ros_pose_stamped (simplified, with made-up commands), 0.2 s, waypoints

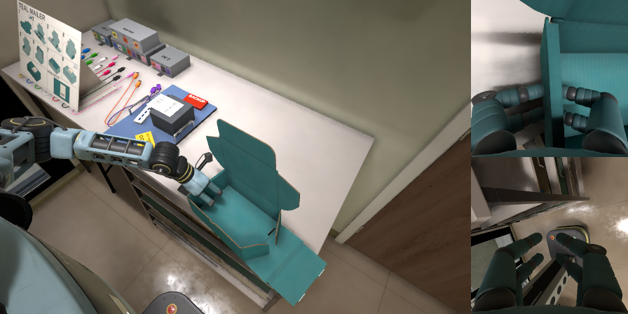R 342 -311 820, 14 56 -82, -20 -79 -58, 19, tips 19 -18 131, 19 17 131, -19 18 131, -19 -17 131. L 451 114 882, 33 -44 -84, -19 -90 40, 3, tips 19 7 107, 19 -12 105, -19 -12 104, -19 8 105. Base. Camera 177 -160 1591, 49 36 -80, 62 -78 3
right_pose: {position: {x: 0.3421, y: -0.3112, z: 0.8203}, orientation: {x: -0.946, y: 0.117, z: -0.035, w: 0.300}}
right_gripper: {position: 0.0193}
right_thumb: {thumb_x: 0.0187, thumb_y: -0.0181, thumb_z: 0.1309}
right_index: {index_x: 0.0186, index_y: 0.0174, index_z: 0.1308}
right_middle: {middle_x: -0.0186, middle_y: 0.0179, middle_z: 0.1310}
right_ring: {ring_x: -0.0186, ring_y: -0.0174, ring_z: 0.1310}
left_pose: {position: {x: 0.4512, y: 0.1137, z: 0.8821}, orientation: {x: 0.957, y: -0.059, z: 0.184, w: 0.219}}
left_gripper: {position: 0.0030}
left_thumb: {thumb_x: 0.0186, thumb_y: 0.0074, thumb_z: 0.1071}
left_index: {index_x: 0.0186, index_y: -0.0118, index_z: 0.1051}
left_middle: {middle_x: -0.0186, middle_y: -0.0119, middle_z: 0.1045}
left_ring: {ring_x: -0.0186, ring_y: 0.0077, ring_z: 0.1051}
base: {forward: 0.0000, left: 0.0000, turn_left: 0.000}

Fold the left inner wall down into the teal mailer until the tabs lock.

right_pose: {position: {x: 0.3881, y: -0.3233, z: 0.8856}, orientation: {x: -0.956, y: 0.212, z: -0.040, w: 0.197}}
right_gripper: {position: 0.0224}
right_thumb: {thumb_x: 0.0187, thumb_y: -0.0199, thumb_z: 0.1309}
right_index: {index_x: 0.0186, index_y: 0.0194, index_z: 0.1308}
right_middle: {middle_x: -0.0186, middle_y: 0.0199, middle_z: 0.1310}
right_ring: {ring_x: -0.0186, ring_y: -0.0195, ring_z: 0.1310}
left_pose: {position: {x: 0.4664, y: 0.1106, z: 0.8822}, orientation: {x: 0.967, y: -0.029, z: 0.193, w: 0.163}}
left_gripper: {position: 0.0000}
left_thumb: {thumb_x: 0.0186, thumb_y: -0.0020, thumb_z: 0.1005}
left_index: {index_x: 0.0186, index_y: 0.0021, index_z: 0.0912}
left_middle: {middle_x: -0.0186, middle_y: 0.0009, middle_z: 0.0937}
left_ring: {ring_x: -0.0186, ring_y: -0.0033, ring_z: 0.0976}
base: {forward: -0.0003, left: -0.0002, turn_left: 0.000}
